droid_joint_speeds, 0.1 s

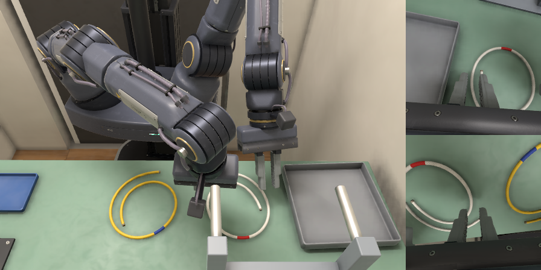R joints -45 79 12 23 -15 101 50, 449 239 875, -20 0 -98, 3 -100 0, 18. L joints 27 -2 9 126 -44 18 29, 419 365 878, 56 15 -82, 27 -96 0, 18. Torso joints 383. Camera 801 268 1429, -67 -7 -74, -11 99 0

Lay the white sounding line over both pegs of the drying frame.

[-0.01, 0.03, 0.00, -0.04, 0.00, 0.01, 0.00, 0.83, 0.01, 0.01, 0.00, 0.01, -0.03, -0.02, 0.03, 0.84, 0.000]
